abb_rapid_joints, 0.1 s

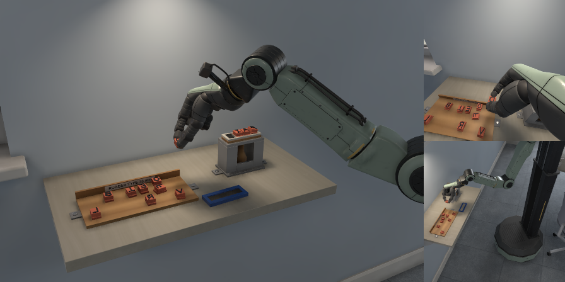R joints -5 16 105 -12 -75 56, 724 50 133, 37 34 -86, 73 -68 4, 6, tips 21 38 149, 21 73 150, 8 53 81, -13 50 72. Torso joints 715. Base. Camera 252 764 511, 44 -80 -41, -87 -49 1
MoveAbsJ [-5.3,16.2,105.4,-12.3,-74.9,56.4], vmax, fine, tool0;
g_MoveTo 5.6;
Set_thumb [20.7,38.3,149.3];
Set_index [21.2,73.0,150.1];
Set_middle [8.4,53.1,81.2];
Set_ring [-13.1,50.1,72.0];
Set_torso [714.8];
Set_base [0.0,0.0,0.0];

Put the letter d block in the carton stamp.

MoveAbsJ [0.8,14.2,109.6,-6.5,-76.3,47.8], vmax, fine, tool0;
g_MoveTo 0.0;
Set_thumb [20.7,43.8,148.0];
Set_index [21.9,67.4,148.5];
Set_middle [8.4,53.0,80.9];
Set_ring [-13.1,50.2,71.8];
Set_base [-0.2,0.0,0.0];
